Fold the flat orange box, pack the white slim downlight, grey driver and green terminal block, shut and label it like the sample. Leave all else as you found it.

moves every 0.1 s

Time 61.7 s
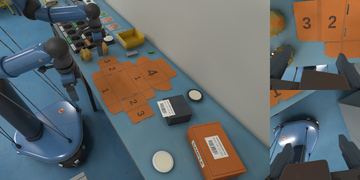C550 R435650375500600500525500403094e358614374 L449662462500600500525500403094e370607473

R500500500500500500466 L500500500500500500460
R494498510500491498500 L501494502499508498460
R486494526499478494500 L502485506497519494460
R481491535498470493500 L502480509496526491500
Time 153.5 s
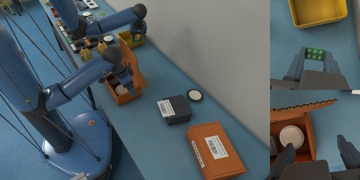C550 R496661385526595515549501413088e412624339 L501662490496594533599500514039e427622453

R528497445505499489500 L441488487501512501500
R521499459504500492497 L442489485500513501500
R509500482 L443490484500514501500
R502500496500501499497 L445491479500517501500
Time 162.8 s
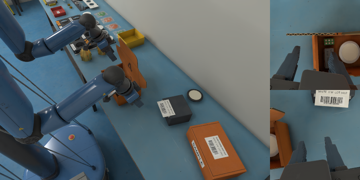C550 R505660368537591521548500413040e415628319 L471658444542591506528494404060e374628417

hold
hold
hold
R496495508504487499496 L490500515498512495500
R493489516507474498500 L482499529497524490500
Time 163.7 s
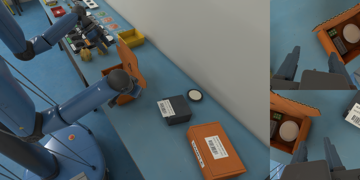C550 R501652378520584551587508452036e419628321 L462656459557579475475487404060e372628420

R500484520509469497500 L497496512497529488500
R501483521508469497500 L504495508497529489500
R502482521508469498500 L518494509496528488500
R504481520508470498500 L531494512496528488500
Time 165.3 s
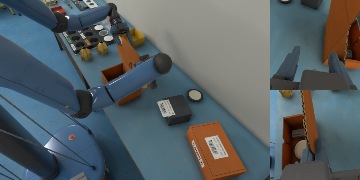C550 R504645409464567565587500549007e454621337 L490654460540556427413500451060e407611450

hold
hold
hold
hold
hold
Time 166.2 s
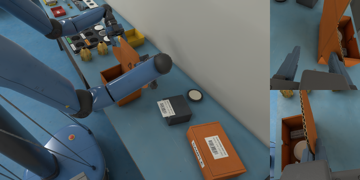C550 R503645409463567565587499550007e454620337 L482654455541556428413500451060e399618444

L497501465
L509501465500501500490
L516501468501503499500
L519500472501505497500
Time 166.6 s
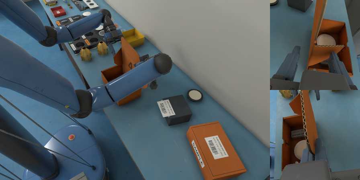C550 R504645409464567565587500549007e454621337 L483654440539556427412501453060e396621436

L513500484501504497500
L505500495
hold
L501500500500500500460
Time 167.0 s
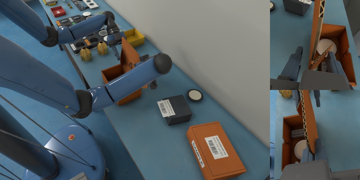C550 R504645409464567565587500549007e454621337 L487654436538556426410504456050e398621435

L501500500500500500460
L501500501500499500464
hold
hold
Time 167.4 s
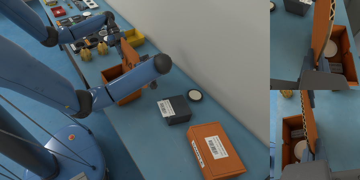C550 R504645409464567565587499549007e454621337 L487654436539556427410504456008e398621435

hold
hold
hold
R501500500500500500500
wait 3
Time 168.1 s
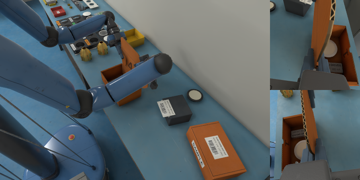C550 R504645409463567565587499550007e454621337 L487654436538556427410504456008e398621435

R500500500500500500500
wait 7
R500500500500500500524
hold
hold
hold
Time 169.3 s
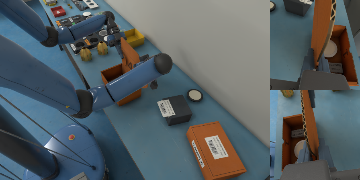C550 R504645409463567564586499550025e454620337 L487654436539556427410504456008e398621435

hold
hold
R501498499
R506487490500502501500 L500502500
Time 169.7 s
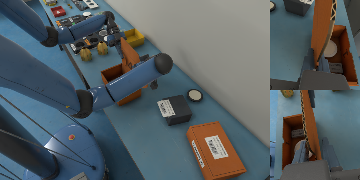C550 R504644408463567565587500550031e454620337 L487654436539556427410504456008e398621435

R514476478500502501470 L500503500
R521479469501504500500
R528490465502508500500
R534500467503514501500
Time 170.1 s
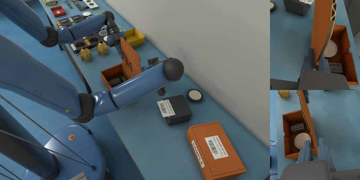C550 R514637394470565570591499541010e458620333 L487654436539556427410504456008e398621435

R537507473503518502500
R529519489502515502500
R517529506502510501500
R500532519
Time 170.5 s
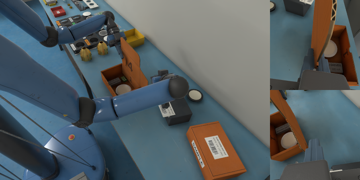C550 R525646391482561577598500522000e458620329 L487654436539556427410504456008e398621435

R485530525
R478520510500502500500
R477508489501504500500
R475501482502506500500
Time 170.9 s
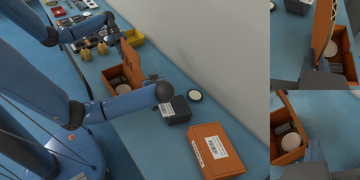C550 R515653392486561578598500518000e448624328 L487654436539556427410504456008e398621435

R472500487503508501500
R469501495504510501500
R469501503504511500500
R472501513504511500500
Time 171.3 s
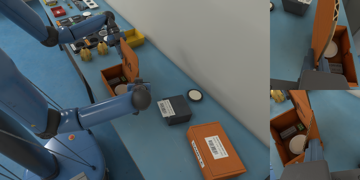C550 R502653391499556583600500502000e428628323 L486654436537556426410504457008e398621436

R476501520504511500500 L501503501
R482503516503507500500 L498503499502498496500
R486505506501503501500 L495504497506498490500
R488508499 L491505494509499484500
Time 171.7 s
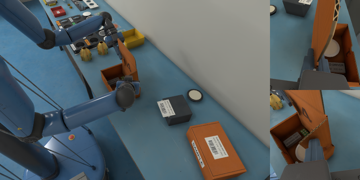C550 R495655396507553584600500492000e416628320 L485654435543556430411516457008e394622433

R487512494 L487506492512499479500
R487516491 L484508490515499474500
R487519491 L483511489517500472500
R488522492 L484513489517500471500
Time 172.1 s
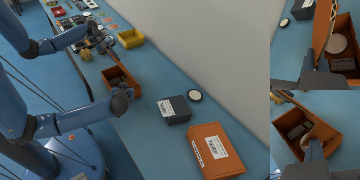C550 R489663392506553584600500493000e410628318 L478658431565549443426558465008e376628421

R491522493 L486514490517500472500
R496514496 L491510494511500482500
R499505499 L496504497505501493500
hold
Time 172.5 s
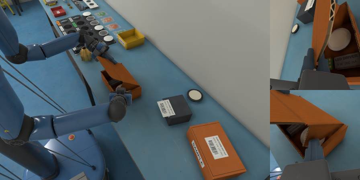C550 R487668390506553584600500493000e407627317 L474661429575541449441576474008e365628414

hold
R502486481
R502471465
R493459472496499500500 L499501499501500499500
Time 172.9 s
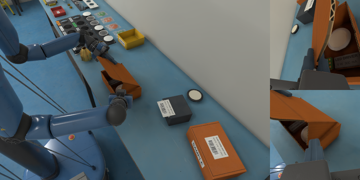C550 R487659381506554584600500492000e405627319 L475661429575541448441576474008e365628414

R484450489492497500500 L499501499501500498500
R481449505489495500500
R481454520488495501500
R483466536490496501500
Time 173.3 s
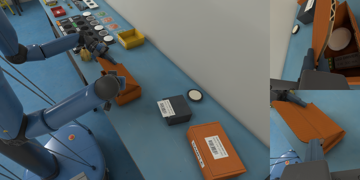C550 R479639386501567574600500498000e407627317 L474661429576540449442577475008e365628413

R484479548493497500500
R481490553497498500500
R477498554499499501500
R473510550
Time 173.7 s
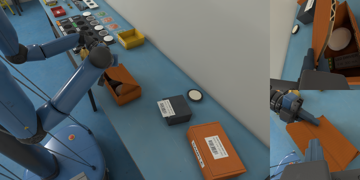C550 R472635406499571571600500501000e417628318 L474661429576540449442577475008e365628413

R472519542500501500500
R472524519501508500500
R475526497503516500500
R482531489503522499500
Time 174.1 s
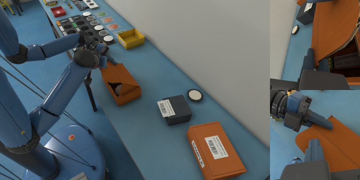C550 R460646415512569571599500484000e413627310 L474662429575540448442578475008e365628413

R490537492503525499500
R500539498503526500500
R509539504503526499500
R515532508502523499500
